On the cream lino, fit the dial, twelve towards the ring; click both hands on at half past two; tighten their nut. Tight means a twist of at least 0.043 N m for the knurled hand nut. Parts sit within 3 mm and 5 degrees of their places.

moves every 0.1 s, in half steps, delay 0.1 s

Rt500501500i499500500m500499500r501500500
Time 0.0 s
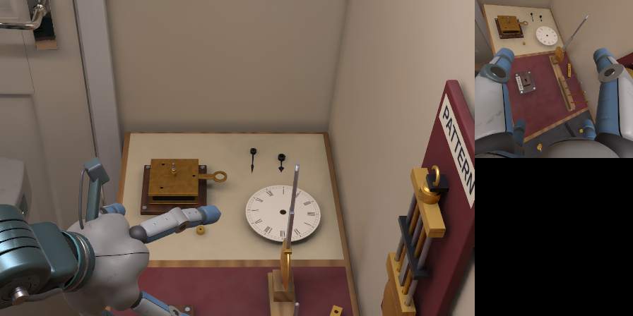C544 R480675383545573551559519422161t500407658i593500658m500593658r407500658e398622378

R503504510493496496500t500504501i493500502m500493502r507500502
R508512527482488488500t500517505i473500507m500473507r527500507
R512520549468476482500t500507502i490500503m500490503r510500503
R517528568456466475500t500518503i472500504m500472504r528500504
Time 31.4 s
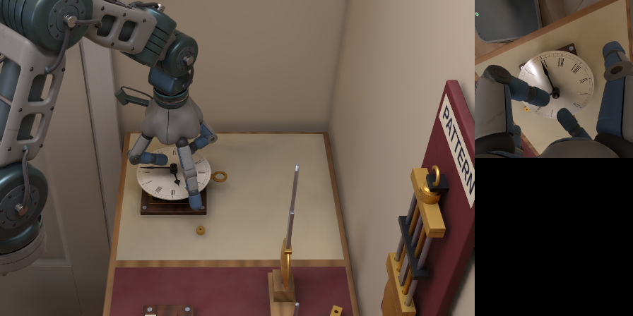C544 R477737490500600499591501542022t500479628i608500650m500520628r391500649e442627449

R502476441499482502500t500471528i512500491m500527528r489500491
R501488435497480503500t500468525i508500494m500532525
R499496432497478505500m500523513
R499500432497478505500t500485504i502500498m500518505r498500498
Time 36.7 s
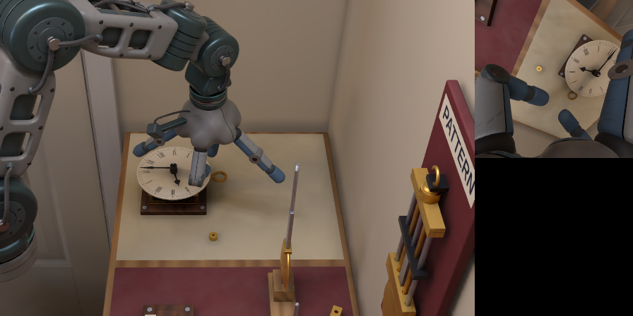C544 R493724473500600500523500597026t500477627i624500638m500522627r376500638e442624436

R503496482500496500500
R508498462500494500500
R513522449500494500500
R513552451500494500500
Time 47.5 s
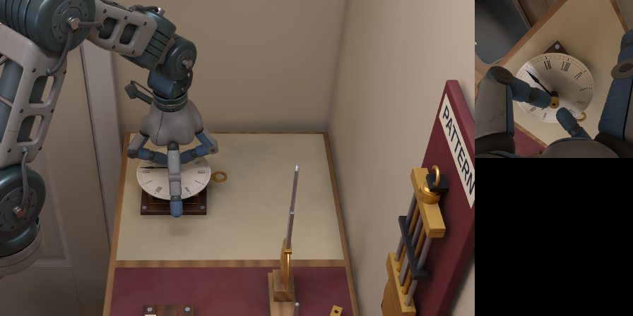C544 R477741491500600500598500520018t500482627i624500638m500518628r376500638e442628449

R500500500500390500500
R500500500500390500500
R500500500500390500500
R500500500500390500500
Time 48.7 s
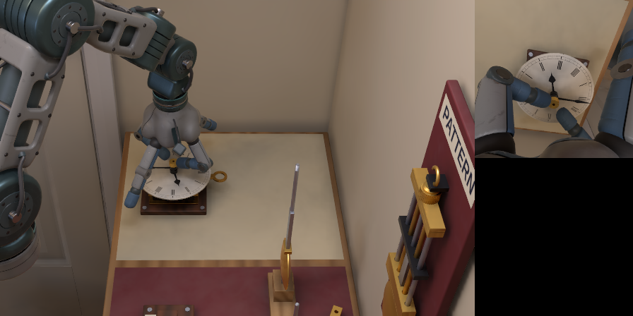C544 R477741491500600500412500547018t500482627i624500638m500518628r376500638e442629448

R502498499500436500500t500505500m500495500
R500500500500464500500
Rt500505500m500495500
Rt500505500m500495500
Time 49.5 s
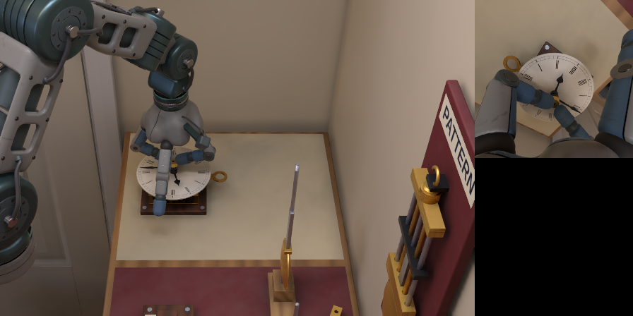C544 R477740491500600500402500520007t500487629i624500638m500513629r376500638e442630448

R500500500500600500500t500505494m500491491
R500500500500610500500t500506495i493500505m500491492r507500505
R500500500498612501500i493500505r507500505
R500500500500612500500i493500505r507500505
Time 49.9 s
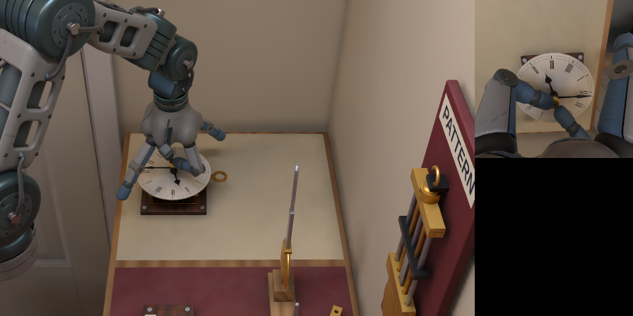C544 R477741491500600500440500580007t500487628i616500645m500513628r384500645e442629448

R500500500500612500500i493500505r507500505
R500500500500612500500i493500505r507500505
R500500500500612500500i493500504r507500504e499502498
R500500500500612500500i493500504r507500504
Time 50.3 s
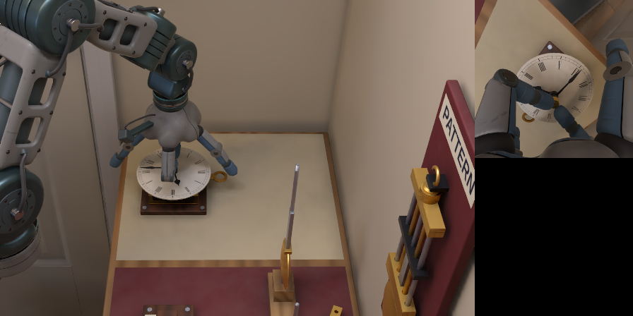C544 R477741491500600500518500598007t500487628i608500650m500513628r392500650e442628449

R500500500500612500500i493500504r506500504
R500500500500612500500i493500504r507500503
R500500500500612500500
R500500500500612500500r502500501
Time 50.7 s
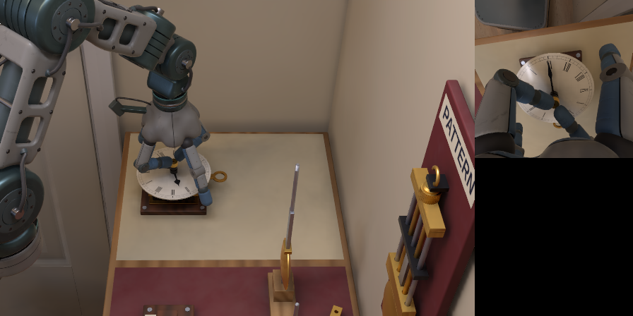C544 R477741491500600500584500554007t500487628i600500655m500513628r400500655e442628449

R500500500500612500500r502500501
R500500500500612500500
R500500500500612500500
R500500500500612500500
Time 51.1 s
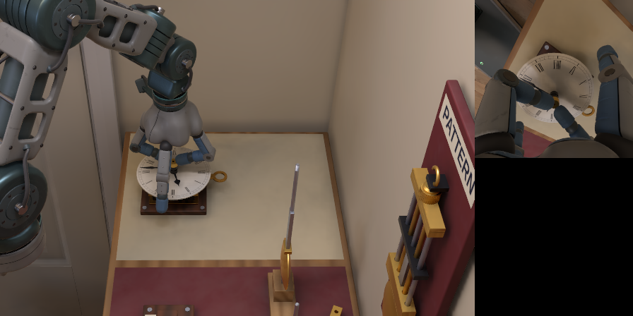C544 R477741491500600500597500474007t500487628i598500656m500513628r402500656e442627450

R500498500500612500500
R500498500500612500500e499502496
R500500500500612500500
R500500500502612499500
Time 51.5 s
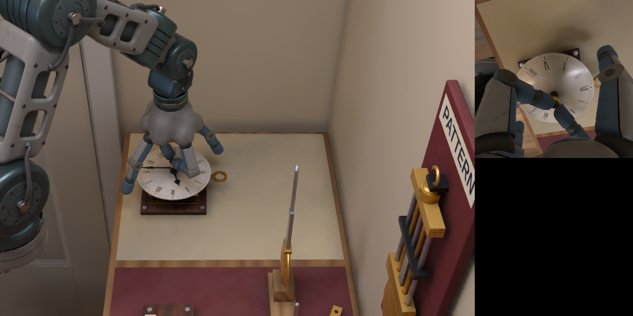C544 R477741491500600500547500412007t500487628i598500656m500513628r402500656e442627451

R500500500500608500500
R499498498500590500500
R499498498500566500500
R500500500500534500500
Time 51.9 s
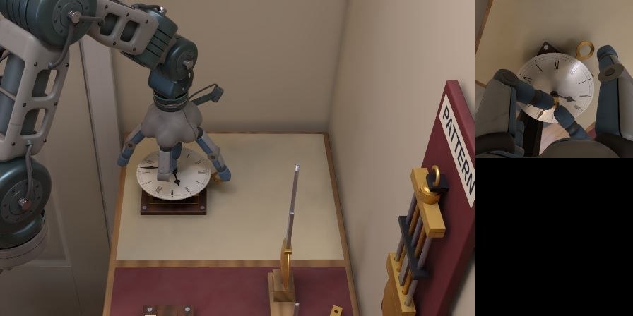C544 R477741491500600500477500403007t500487628i598500656m500513628r402500656e443626451

R500500500500512500500
hold
hold
Rt500504496m500493494
Rt500501499m500498498
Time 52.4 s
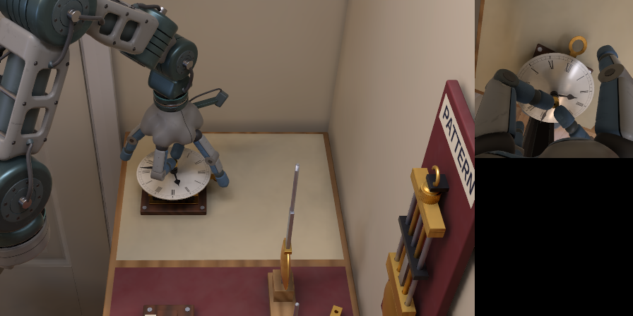C544 R477741491500600500467500405007t500487628i598500656m500513628r402500656e443626451

Rt500499500m500501500
R499498498500494500500t500497500m500504500
R500500500500476500500t500494500m500506500
R500500500500452500500i513500493m500505500r487500493
R500500500500422500500i515500491r483500490
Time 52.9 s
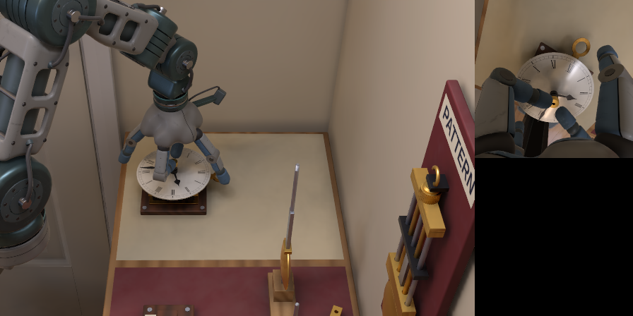C544 R477741491500600500479500402015t500483628i599500656m500517628r402500656e442626451

R500500500500400500500i515500491r482500489
R500500500500390500500t500500499i509500494m500500499r486500490
R500500500500388500500i507500495r489500491
R499500498500388500500i506500495r492500493
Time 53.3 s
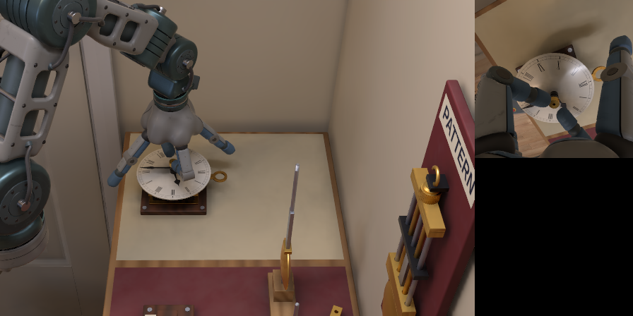C544 R477741491500600500549500413019t500481628i615500646m500519628r383500644e443627451

R500500500500388500500i506500495
R500500500500388500500i505500495
R500500500500388500500i505500495
R499500498500388500500
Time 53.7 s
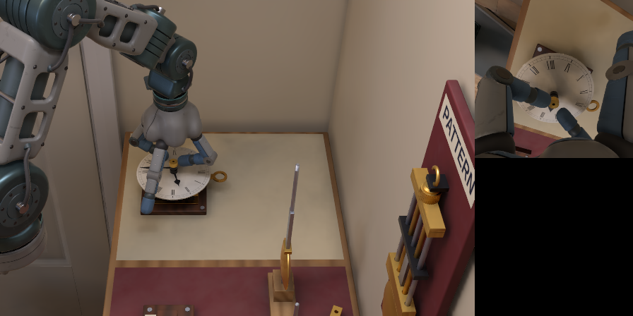C544 R477741491500600500597500477018t500481627i621500641m500519627r377500639e442627450

R500500500500388500500
R500500500501388502500
R500500500501388502500e500506492
R500500500500388500500
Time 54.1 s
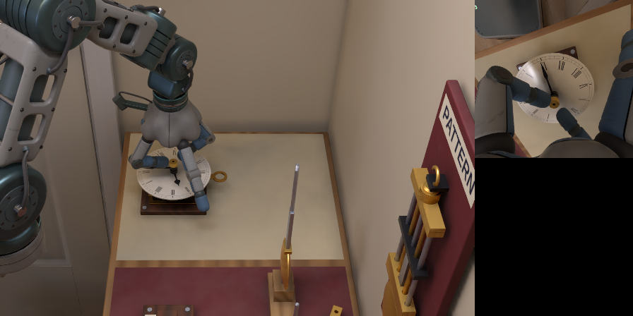C544 R477741491500600500583500556018t500481627i624500638m500519627r377500638e442628450

R500500500500388500500
R501500502500390500500
R500500500500390500500
R499500498500388500500
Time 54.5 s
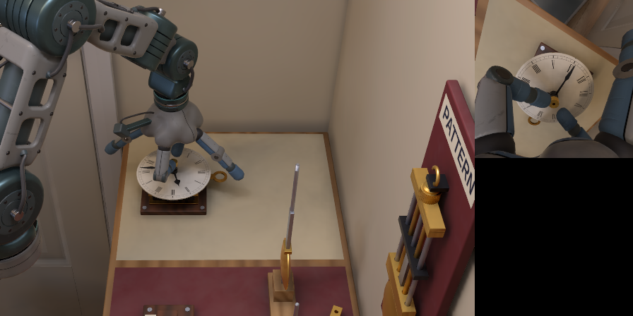C544 R477741492500600500515500599018t500481627i624500638m500519627r376500638e442629449

R500500500500388500500
R500500500500388500500
R500498500500388500500
R500498500500388500500
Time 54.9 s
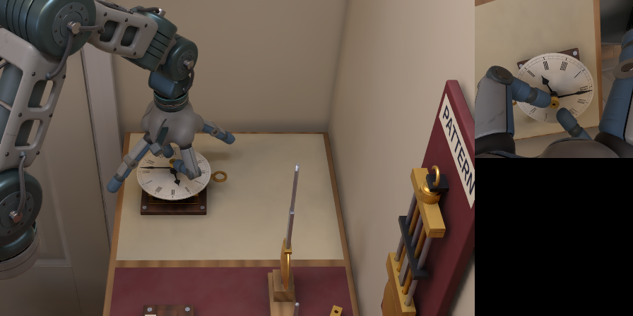C544 R477741491500600500437500578018t500481627i624500638m500519627r376500638e442629449

R500500500502392499500
R500500500502412499500
R499500498500436500500t500505500m500495500
R500500500500464500500
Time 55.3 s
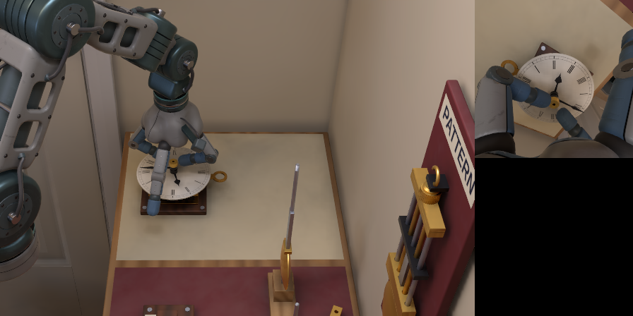C544 R477741491500600500402500518018t500481627i624500638m500519627r376500638e442629448

Rt500505500
Rt500505500m500495500
R500500500499504498500t500505500m500495500
R500500500499524498500t500503500m500500501
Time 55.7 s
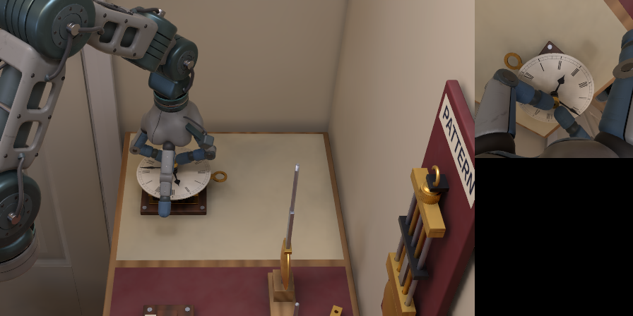C544 R477741491500600500400500508007t500488628i624500638m500514628r376500638e442629448

R498502501500548500500t500502497i499500501m500497496r501500501
R498502501501578502500t500503495i497500503m500494493r506500505e501506498
R498502501500600500500t500505494i494500505m500491491r507500506
R500500500500610500500t500505495i493500505r507500505
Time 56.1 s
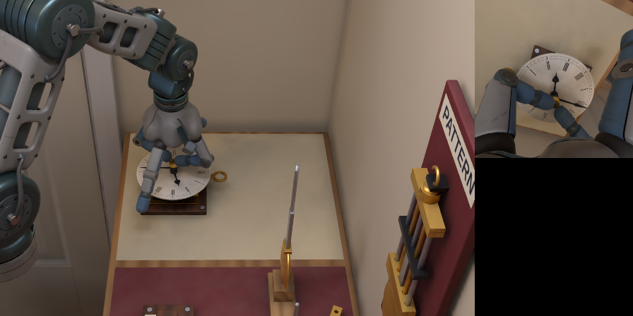C544 R477741491500600500413500549007t500487627i622500639m500514627r379500641e442629448

R500500500498612501500i493500505m500491493r507500505
R500500500500612500500i493500505r507500505
R500500500500612500500i494500505r507500505
R500500500500612500500i494500504r507500505
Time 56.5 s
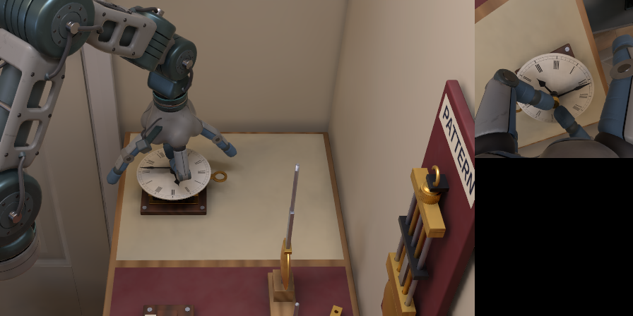C544 R477741491500600500476500597007t500487628i614500645m500513628r387500647e442629448

R500500500500612500500i493500504r507500504
R500500500500612500500i493500504r507500504
R500500500500612500500i494500504r508500504
R500500500500612500500
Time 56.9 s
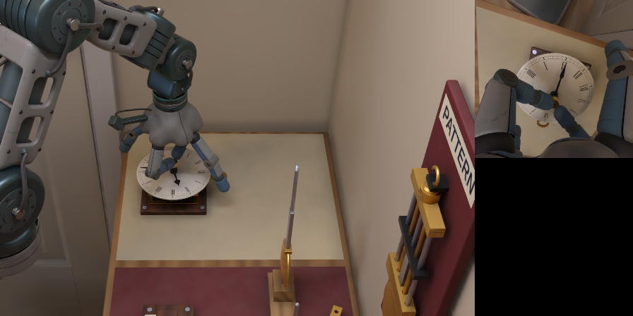C544 R477741491500600500555500583007t500487628i606500650m500513628r395500652e442628449

R500500500500612500500i496500503r506500503e499500498
R500500500500612500500i494500503
R500500500500612500500i494500503r503500502
R500500500500612500500
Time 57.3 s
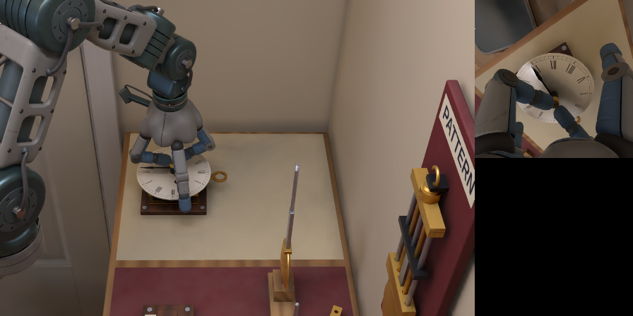C544 R477741491500600500599500516007t500487628i601500654m500513628r401500655e442628450

R500500500502612499500
R500500500500612500500
R500500500500612500500
R500500500500612500500
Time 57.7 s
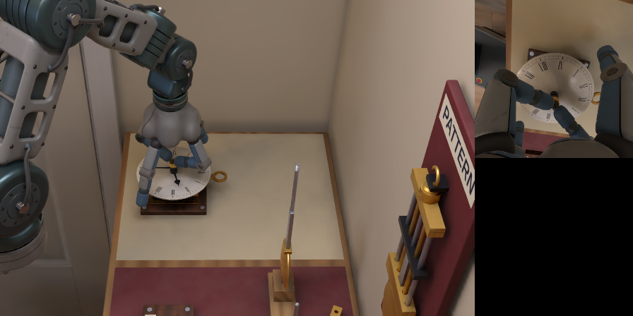C544 R477741491500600500579500438007t500487628i598500655m500513628r403500656e442627451

R500500500500612500500
R500500500500612500500e499500496
R499500498500608500500
R499500498500590500500
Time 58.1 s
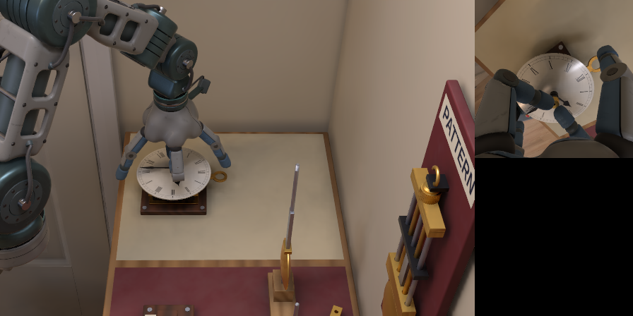C544 R477741491500600500509500400007t500487628i598500655m500513628r403500656e443627451

R500500500500566500500
R500500500500536500500
hold
hold
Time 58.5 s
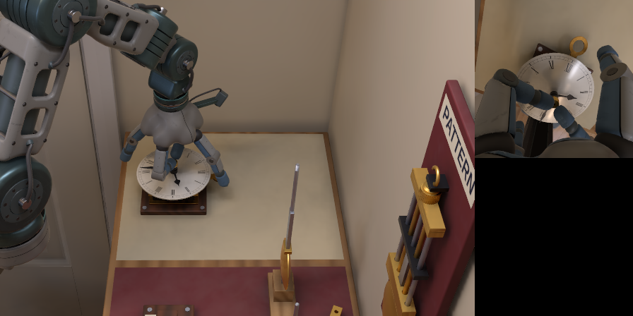C544 R477741491499600500468500405007t500487628i598500655m500513628r403500656e443626451

hold
Rt500503497m500496496
Rt500500499m500501500
Rt500498500m500502500
R500498500499496498500t500495500m500505500
R500500500499476498500t500495500i505500498m500505500r495500498
R500500500500452500500t500496500i514500492r485500492
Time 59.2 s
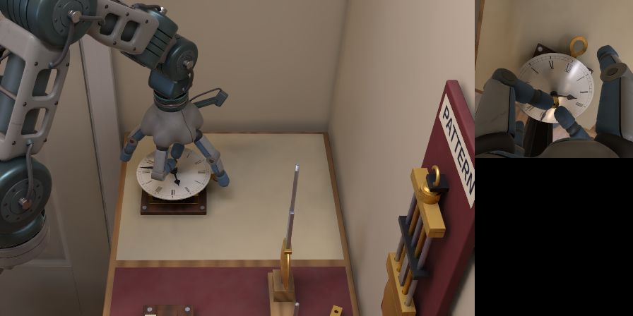C544 R477741491500600500469500405011t500485627i598500655m500515628r403500656e442626451

R500500500501426502500i515500491r480500487
R499500498500406500500i514500491r483500488
R499500498500396500500i513500491r487500490
R500500500500394500500i510500492r492500493
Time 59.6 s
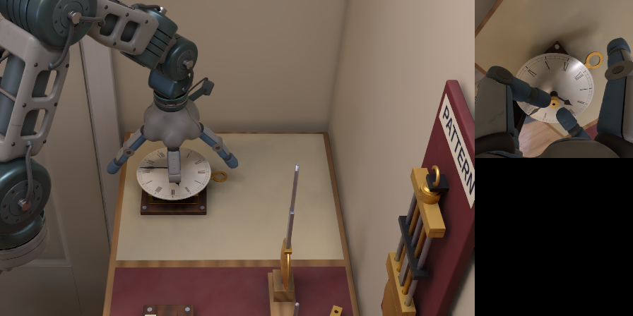C544 R477741491500600500519500402018t500481627i612500647m500518628r385500646e442627451

R500500500500396500500i508500493r495500495
R500500500500396500500
R500500500501394502500
R500500500501394502500r499500499
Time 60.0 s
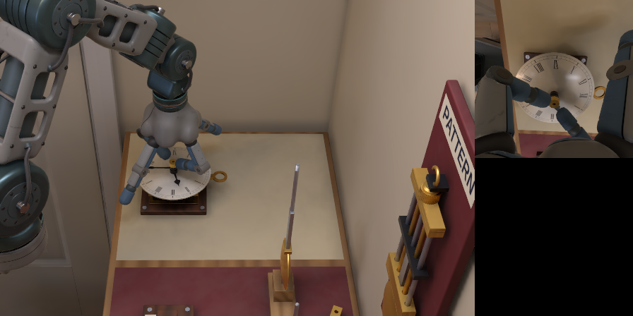C544 R477741491500600500582500443018t500481627i623500639m500518628r377500639e442627450

R500500500500396500500
R500500500500396500500
R500500500500396500500
R500500500500396500500
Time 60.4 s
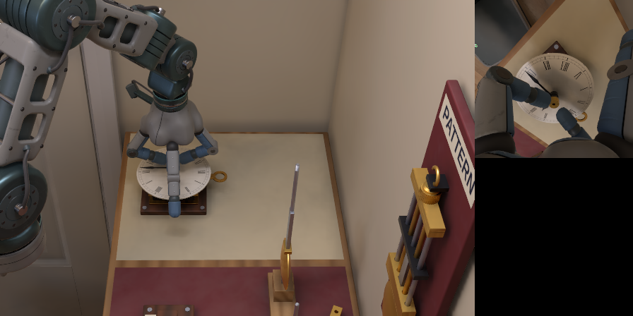C544 R477741491500600500599500517018t500481627i624500639m500518628r376500638e442628450

R500500500500396500500
R500500500500396500500e498508492
R500500500500396500500
R499498498500394500500
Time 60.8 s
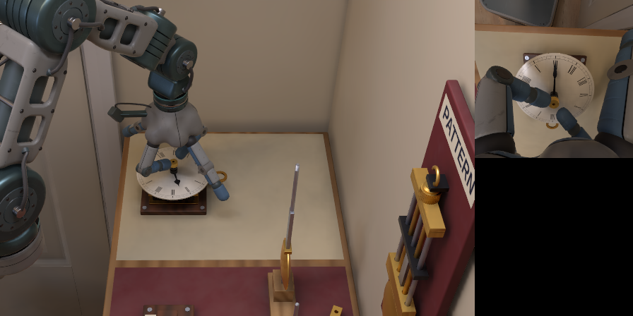C544 R477741491500600500559500581018t500481627i624500639m500518628r376500638e442628449

R500500500500394500500
R500500500500396500500
R500500500500396500500
R500500500500396500500
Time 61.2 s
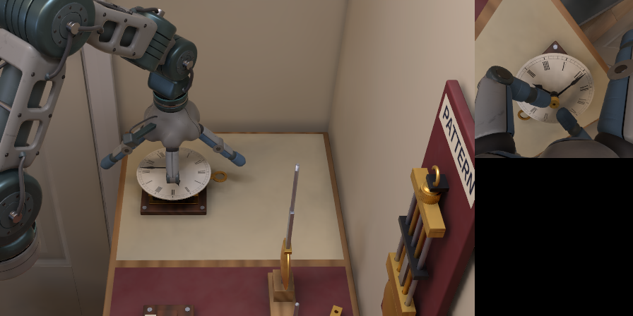C544 R477741491500600500485500599018t500481627i624500639m500518628r376500638e442629448

R500500500500396500500
R500500500500396500500
R500500500500396500500
R500500500500398500500
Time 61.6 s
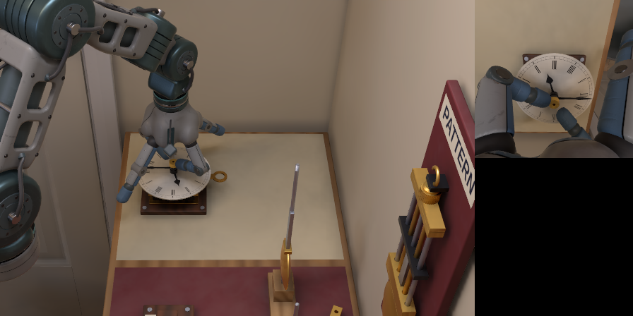C544 R477741491500600500421500561018t500481627i624500639m500518628r376500638e442629448

R500498500500414500500
R500498500500436500500t500505500m500495500
R500500500500466500500
R500500500500488500500t500505500m500495500
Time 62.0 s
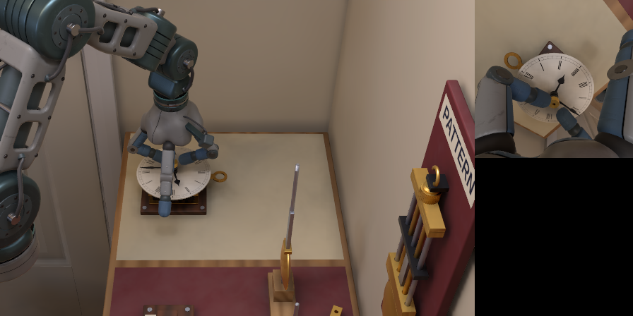C544 R477741491500600500400500502017t500482627i624500639m500518628r376500638e442630448

Rt500505500m500495500
R500500500500504500500t500505500m500495500
R499500498500524500500t500500499m500499499
R499502498500548500500t500503496i499500501m500494494r501500501
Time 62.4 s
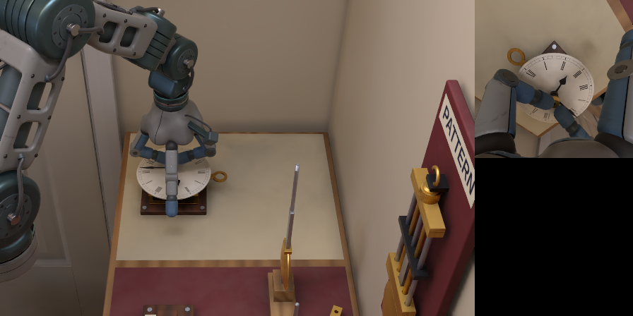C544 R477740491500600500400500498007t500487629i624500639m500513629r376500638e442630448

R499504498500578500500t500506492i496500504m500489488r504500504
R500500500500598500500t500509491i493500506m500486486r507500506
R500500500500608500500i493500506r507500506e499500498
R500500500500610500500i493500506r507500506
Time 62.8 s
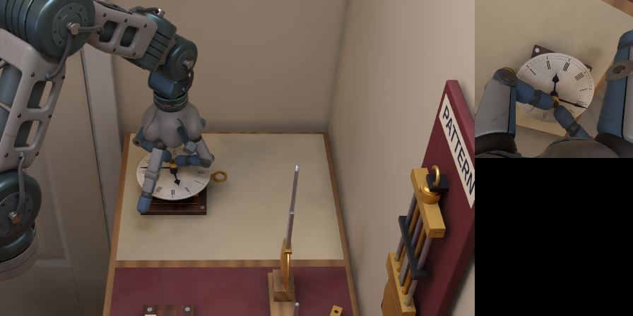C544 R477741491500600500412500547007t500487628i621500641m500513628r379500641e442629449

R500500500500610500500i493500505r507500505
R500500500500608500500i494500505r507500505
R500500500500608500500
R500500500500610500500i494500504r507500504
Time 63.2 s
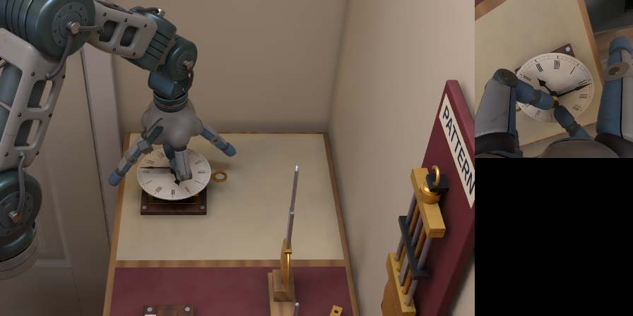C544 R477741491500600500473500596007t500487628i612500648m500513628r388500648e442629449

R500500500498610501500i497500502r506500504
R500500500498608501500e500502500
R500500500500608500500i499500501r505500503
R500500500502610499500r502500501
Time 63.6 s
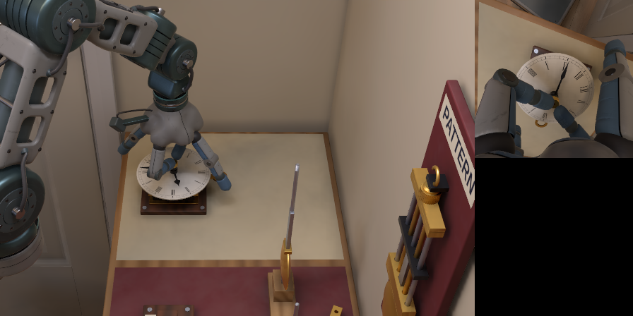C544 R477741491500600499551501586007t500487628i608500651m500513628r394500652e442628449

R500500500500610500500
R500500500500608500500i501500499r501500500
R500500500500608500500
R500500500500610500500r503500501
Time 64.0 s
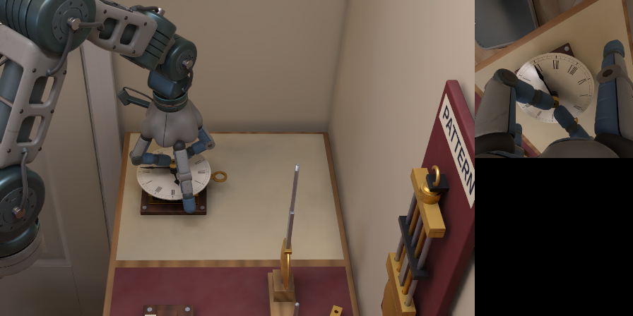C544 R477741491500600500597500523007t500487628i607500651m500513628r397500653e442628450

R500500500500610500500r504500502
R500500500500610500500
R500500500500608500500r504500502
R499500498500608500500
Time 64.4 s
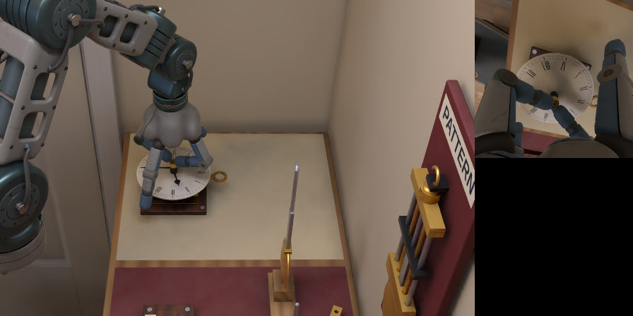C544 R477741492500600500584500446007t500487628i608500651m500513628r400500655e442627451

R500500500500610500500e499502498
R500500500500608500500
R499500498500590500500
R500500500500568500500
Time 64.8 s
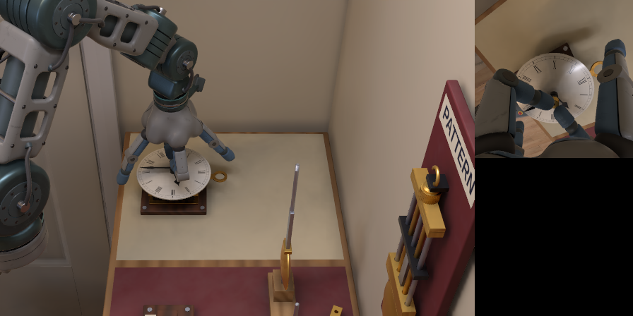C544 R477741491500600500521500402007t500487627i608500651m500513628r403500656e442627451

R500500500500544500500
R500500500500528500500
R500500500500518500500
R500500500500512500500
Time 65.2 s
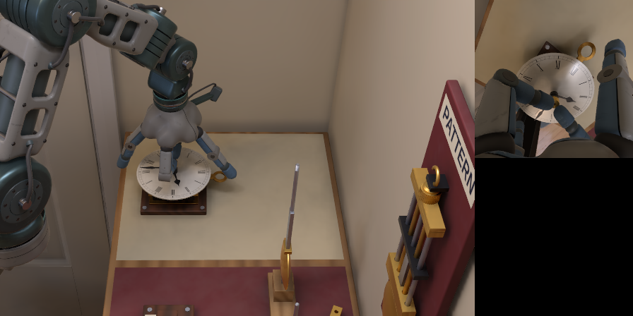C544 R477741491500600500484500401007t500487627i608500651m500513628r403500656e442627451

hold
hold
Rt500507494m500489489
Rt500502498m500496496
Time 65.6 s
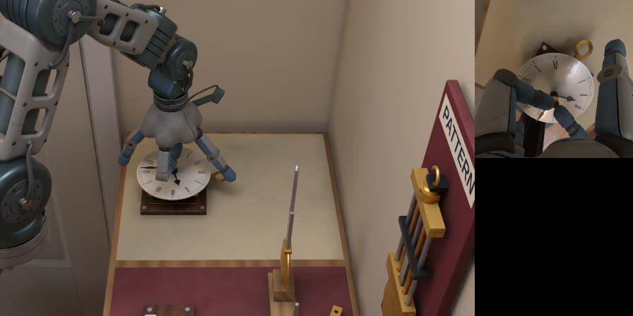C544 R477741491500600500479500402007t500487627i608500651m500513628r403500656e442627451

Rt500499500m500501500
R500496500t500496500m500504500
R500476500t500494500m500506500
R500454500502498499500i507500495m500506500r487500493
R499430498505494495500t500485501i511500492m500515500r485500491
R499414496510486491500t500479516i509500493m500524520r485500491
